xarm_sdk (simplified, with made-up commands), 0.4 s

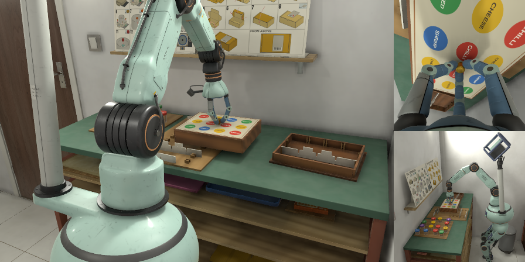R 511 27 100, -2 -10 -99, 99 -12 0, 13, tips 0 -13 146, 14 8 146, -13 7 146. Base. Camera -569 -458 535, 82 44 -37, 45 -89 -5
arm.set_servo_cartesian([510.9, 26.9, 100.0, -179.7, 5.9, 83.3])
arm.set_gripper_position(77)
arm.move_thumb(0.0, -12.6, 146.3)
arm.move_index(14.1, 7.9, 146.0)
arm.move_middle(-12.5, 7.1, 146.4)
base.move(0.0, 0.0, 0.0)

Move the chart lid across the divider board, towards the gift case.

arm.set_servo_cartesian([510.7, 27.1, 80.6, -179.8, 6.0, 83.4])
arm.set_gripper_position(3)
arm.move_thumb(0.0, -2.6, 141.3)
arm.move_index(2.2, 1.9, 139.0)
arm.move_middle(-0.5, 0.1, 139.4)
base.move(-0.1, 0.1, 0.0)
